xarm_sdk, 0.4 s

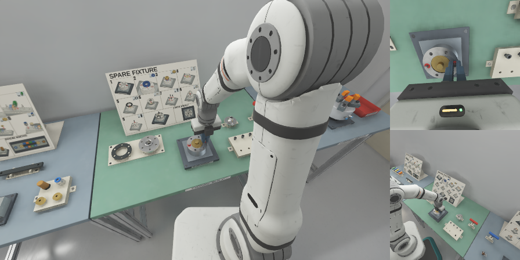R 432 105 923, -1 0 -100, 29 -96 0, 6. Camera 1 150 1489, 65 0 -76, 0 -100 0
arm.set_servo_cartesian([431.8, 105.1, 923.5, -179.9, 0.3, 16.9])
arm.set_gripper_position(50)

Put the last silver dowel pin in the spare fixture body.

arm.set_servo_cartesian([431.3, 105.1, 920.6, -179.9, 0.3, 16.9])
arm.set_gripper_position(4)
